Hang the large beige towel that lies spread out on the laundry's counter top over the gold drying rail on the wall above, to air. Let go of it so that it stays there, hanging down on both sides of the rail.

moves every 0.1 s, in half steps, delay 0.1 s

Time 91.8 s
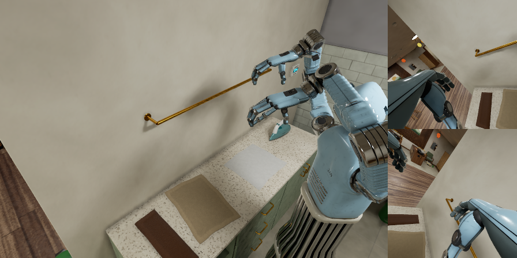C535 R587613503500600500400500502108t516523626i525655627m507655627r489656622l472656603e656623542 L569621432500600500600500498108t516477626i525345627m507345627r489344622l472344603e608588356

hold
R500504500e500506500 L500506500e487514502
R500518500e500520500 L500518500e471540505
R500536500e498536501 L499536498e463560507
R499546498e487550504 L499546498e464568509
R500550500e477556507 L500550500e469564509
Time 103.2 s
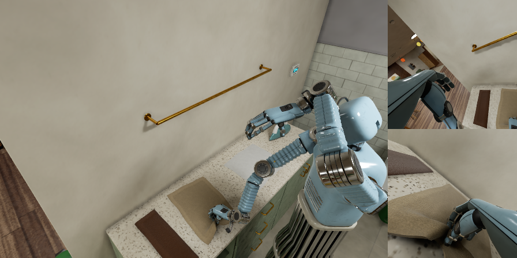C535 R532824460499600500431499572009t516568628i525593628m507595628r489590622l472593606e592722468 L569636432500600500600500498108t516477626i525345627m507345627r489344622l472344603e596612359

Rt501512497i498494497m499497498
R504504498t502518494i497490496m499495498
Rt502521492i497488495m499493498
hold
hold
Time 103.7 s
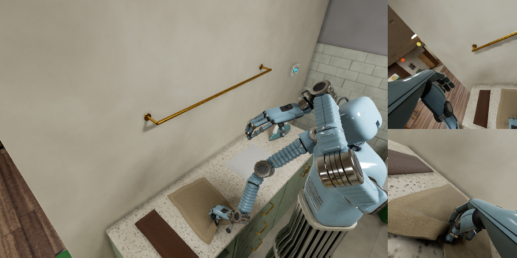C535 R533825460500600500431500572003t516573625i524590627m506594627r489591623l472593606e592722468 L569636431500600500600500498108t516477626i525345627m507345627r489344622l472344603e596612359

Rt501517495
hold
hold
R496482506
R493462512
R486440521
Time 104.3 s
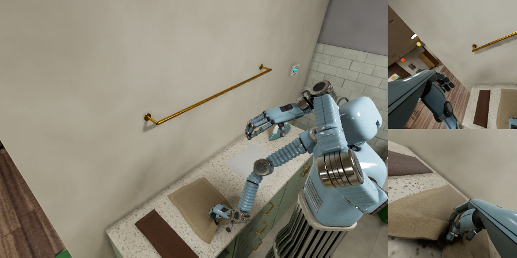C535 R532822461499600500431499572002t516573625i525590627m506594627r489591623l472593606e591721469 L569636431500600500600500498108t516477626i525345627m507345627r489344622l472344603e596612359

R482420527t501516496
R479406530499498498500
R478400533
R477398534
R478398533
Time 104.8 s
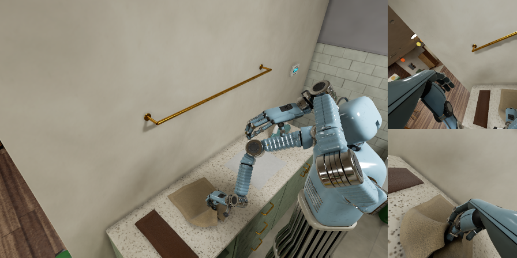C535 R527798469500600500430500572002t516573625i525590627m506594627r489591623l472593606e581702485 L569636432500600500600500498108t516477626i525345627m507345627r489344622l472344603e596612359

R481398534500498500500
R485398537
R490398538501498497500
R495398540501498497500
R499400543500498500500
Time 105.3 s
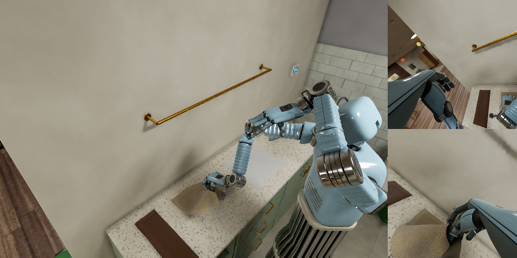C535 R523770479500600500429500570002t516573625i525590627m506594627r489591623l472593606e579679500 L569636432500600500600500498108t516477626i525345627m507345627r489344622l472344603e596612359

R503400543500498500500
R509402545500498500500
R511404546500496500500
R515404548
R518406549501498497500
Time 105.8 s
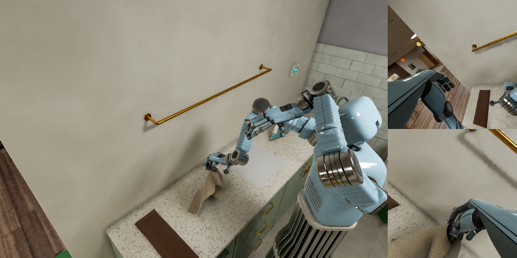C535 R525743491499600500427500568002t517573625i525590627m506594627r489591623l472593606e588658516 L569636432500600500600500498108t516477626i525345627m507345627r489344622l472344603e596612359

R518406549501498497500
R517406547500496500500
R517406547500496500500
R518406549
R518406549502498499500
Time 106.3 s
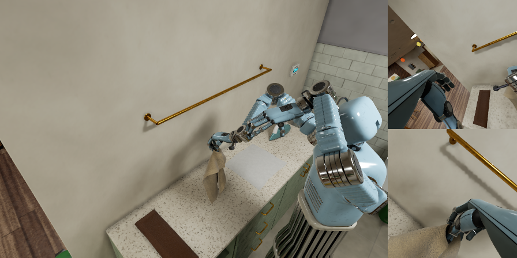C535 R530716505500600500425500566002t517573625i525590627m506594627r489590623l472593606e606643530 L569636432500600500600500498108t516477626i525345627m507345627r489344622l472344603e596612359

R519406547502496499500
R518404545501496502500
R517404543
R517404543504498503500e554484514
R514402542504498504500e550486511
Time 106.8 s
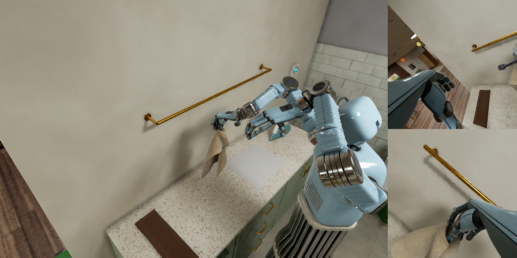C535 R535690518499600501423498564002t517573625i525590627m506594627r489590623l472593606e625637538 L569636432500600500600500498108t516477626i525345627m507345627r489344622l472344603e596612359

R515402539505498506500
R517402539508498507500
R514400538509498509500
R512400534508498512500
R513400531510498515500
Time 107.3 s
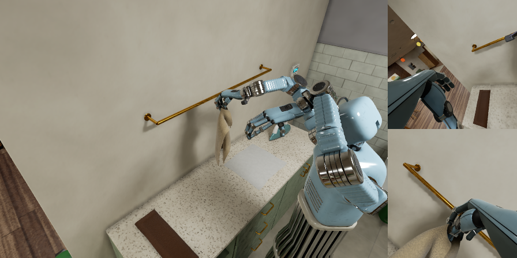C535 R538662530491599507422489561002t517573625i525590627m506594627r489590623l472593606e637636541 L569636432500600500600500498108t516477626i525345627m507345627r489344622l472344603e596612359

R512400530512500514500
R512398528514500515500i497490496
R510398524516500519500
R512398523515500522500
R512398523515498522500
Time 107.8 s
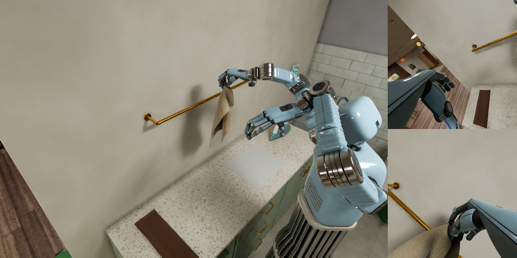C535 R541633538475595519425469558002t517574625i525591627m506594628r489590623l472593606e641635541 L569636432500600500600500498108t516477626i525345627m507345627r489344622l472344603e596612359

R512398523517498521500e509488496
R511398522517500521500
R510398520515500522500
R508400521515498522500
R507400523518498522500
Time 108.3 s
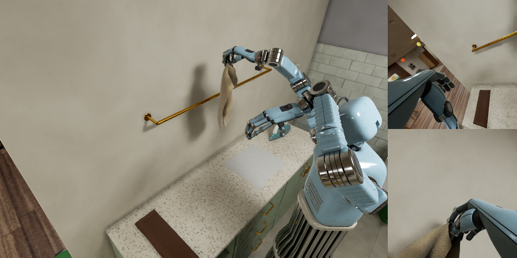C535 R543604546457585531432447551002t517574625i525591627m506594628r489590623l472593606e642632540 L569636432500600500600500498108t516477626i525345627m507345627r489344622l472344603e596612359

R504402527518500522500
R496408533515500522500
R485414541514500520500
R470428548513500518500
R459442556512500516500e479484486
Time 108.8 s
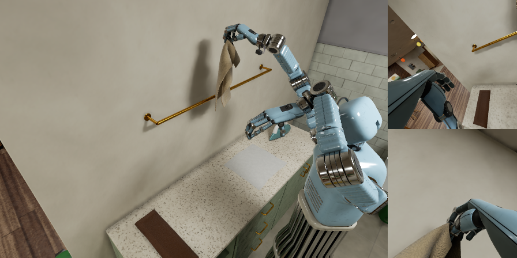C535 R540578556442570542444429541002t517574625i525591627m506595628r489590623l472593606e639628538 L569636432500600500600500498108t516477626i525345627m507345627r489344622l472344603e596612359

R450456561512500514500
R445466561509500513500
R444476559507500510500
R446484553506500508500
R458490541504500507500
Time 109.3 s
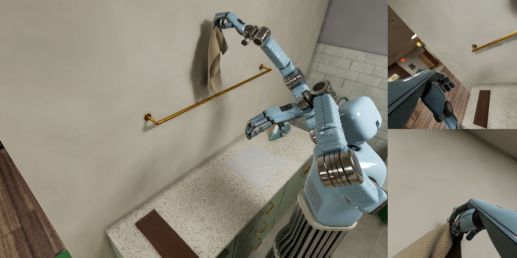C535 R526567573436560547451420535002t517575625i525591628m506595628r489590623l472593606e629623532 L569636432500600500600500498108t516477626i525345627m507345627r489344622l472344603e596612359

R471494528503500505500
R487496513
hold
R500500500
R500500500
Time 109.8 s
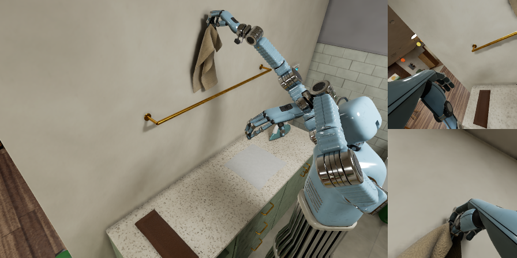C535 R520566578434558548453418534002t517575625i525591628m506595628r489590623l472593606e622621527 L569636432500600500600500498108t516477626i525345627m507345627r489344622l472344603e596612359

R500500500501500502500
hold
hold
hold
hold
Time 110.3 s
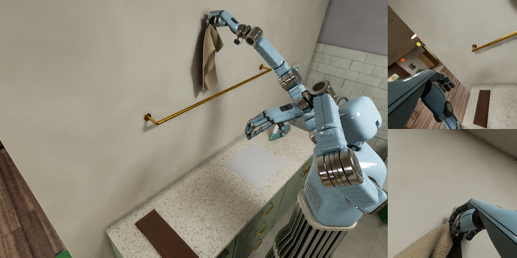C535 R520566579434557548454418534002t517575625i525591628m506595628r489590623l472593606e622621527 L569636432500600500600500498108t516477626i525345627m507345627r489344622l472344603e596612359

R501498497
hold
hold
R501498497
hold
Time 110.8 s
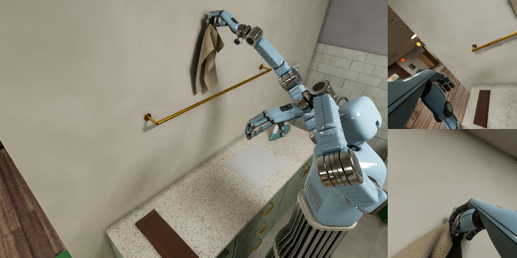C535 R520566578434557548454418534002t517575625i525591628m506595628r489590623l472593606e622621527 L569636432500600500600500498108t516477626i525345627m507345627r489344622l472344603e596612359

R501504497499500498500
R503522496
R504544498498500496500
R502566499496500496500
R500584500495500494500
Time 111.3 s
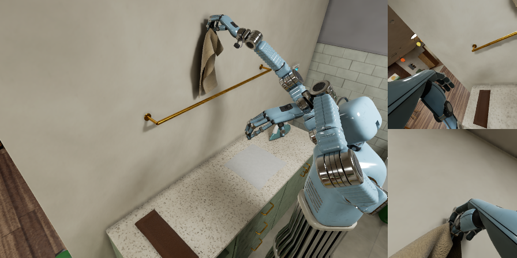C535 R520573578435559547452419535002t517575625i525591628m506595628r489590623l472593606e625624531 L569636432500600500600500498108t516477626i525345627m507345627r489344622l472344603e596612359

R502592499494500492500
R501594497494498492500
R500594496496498491500
R502596495493500490500
R505596493493500490500
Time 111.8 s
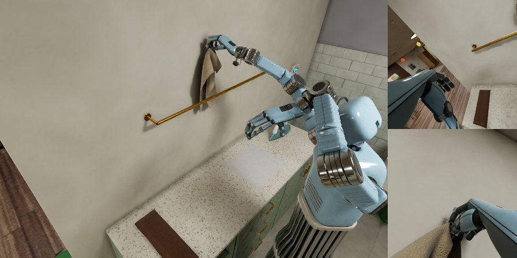C535 R521600578439566545447424539002t517575625i525591628m506595628r489590623l472593606e635634540 L569636432500600500600500498108t516477626i525345627m507345627r489344622l472344603e596612359

R512590488493498490500
R522582478491500487500
R535572463490500485500
R548556447488498484500
R554544442487498482500
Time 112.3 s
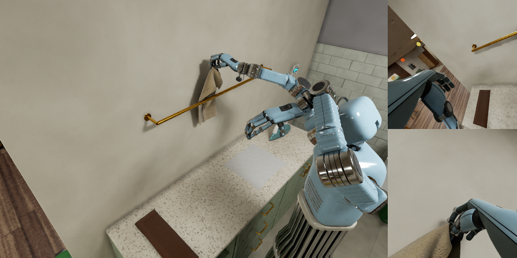C535 R527624571446575539439434544002t517574625i525591628m506595628r489590623l472593606e645641544 L569636432500600500600500498108t516477626i525345627m507345627r489344622l472344603e596612359

R554540442488500481500
R552544443488500481500
R548554447486500480500
R543560452486500480500
R539566456486498480500
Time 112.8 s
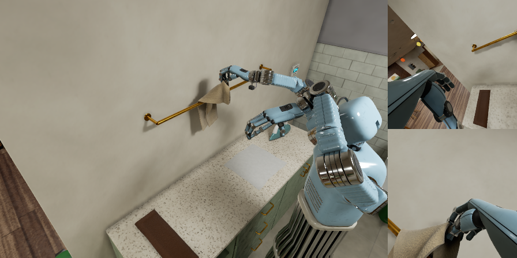C535 R542638555460587530430450551002t517574625i525591627m506594627r489590623l472593606e655644545 L569636432500600500600500498108t516477626i525345627m507345627r489344622l472344603e596612359

R533574463486498480500e515518504
R526580471486500480500e511516504
R517582480487500482500
R505590493487500482500
R495590503488500484500
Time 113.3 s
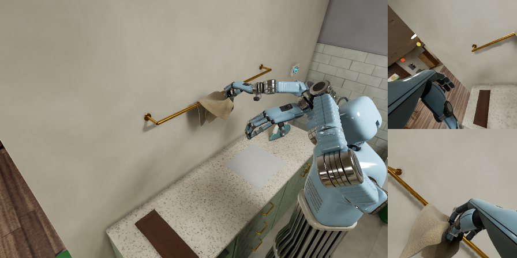C535 R550661547475595518423469556002t517574625i525591627m506594627r489590623l472593606e660647546 L569636432500600500600500498108t516477626i525345627m507345627r489344622l472344603e596612359

R485588514490500485500
R478582522492500488500
R471574528495500494500
R472560529498498496500
R478542522498500496500
